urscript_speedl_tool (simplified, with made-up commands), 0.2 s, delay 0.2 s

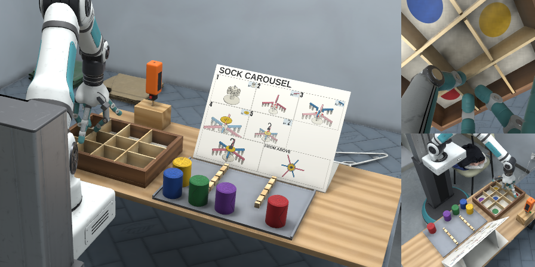R -290 847 1668, -7 100 4, -92 -8 39, 20, tips 0 -18 146, 114 -37 128, 10 14 146, -11 16 147, -109 -35 133. Camera 1257, 3 46 89, 100 -6 0

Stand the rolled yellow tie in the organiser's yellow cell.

speedl(in_tool([0.000, 0.003, -0.030, 0.00, 0.00, 0.00]), a=5)
rq_move(224)
set_thumb([0.000, 0.000, 0.000])
set_index([0.000, 0.000, 0.000])
set_middle([0.000, 0.000, 0.000])
set_ring([0.000, 0.000, 0.000])
set_little([0.000, 0.000, 0.000])
